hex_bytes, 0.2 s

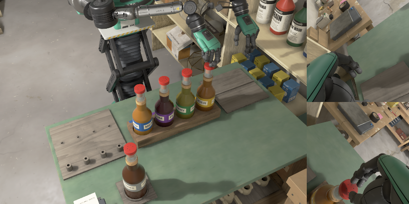R 197 747 950, -1 100 0, 68 1 -73, 13, tips 15 32 124, 24 60 126, 7 61 125, -10 40 66, -21 39 59. L 358 787 1093, -1 100 0, -48 0 88, 53, tips 15 -13 124, 24 -80 126, 7 -81 125, -10 -40 66, -22 -40 59. Base. Camera 1043, -2 71 70, 100 3 0

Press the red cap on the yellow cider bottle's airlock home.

6AC78D7BF7FF80588DDC3800800800800800800800800800800800800800800800800800800800800800738800800800800800800800800800800800800800800800800800800
